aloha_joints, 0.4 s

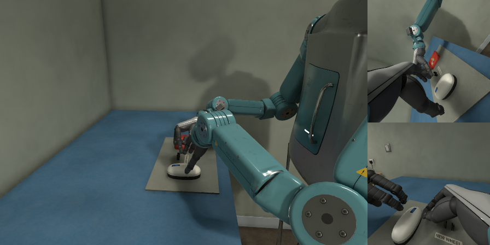R joints 12 26 -22 101 55 -42 21, 472 -98 69, 1 71 -71, 99 10 12, 0, tips 15 40 125, 17 51 126, 6 43 69. L joints 32 27 -53 109 43 -49 -32, 438 0 92, 42 -16 -90, -12 97 -23, 75, tips 15 -1 124, 24 -91 125, 7 -92 125. Torso joints 401. Base. Camera 344 635 432, 16 -93 -33, -99 -17 0
[0.565, 0.471, -0.917, 1.904, 0.755, -0.851, -0.556, 0.78, 0.015, -0.001, 0.124, 0.024, -0.091, 0.125, 0.007, -0.092, 0.125, 0.209, 0.448, -0.388, 1.756, 0.958, -0.741, 0.369, 0.00, 0.015, 0.040, 0.125, 0.017, 0.051, 0.126, 0.006, 0.043, 0.069, 0.401, 0.000, 0.000, 0.000]

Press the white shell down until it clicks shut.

[0.371, 0.794, -0.839, 2.054, 0.930, -0.328, -0.736, 0.79, 0.015, -0.001, 0.124, 0.024, -0.092, 0.125, 0.007, -0.092, 0.125, 0.172, 0.332, -0.445, 1.831, 0.645, -0.806, 0.517, 0.00, 0.016, 0.046, 0.123, 0.017, 0.047, 0.125, 0.006, 0.043, 0.069, 0.401, 0.000, 0.000, 0.000]
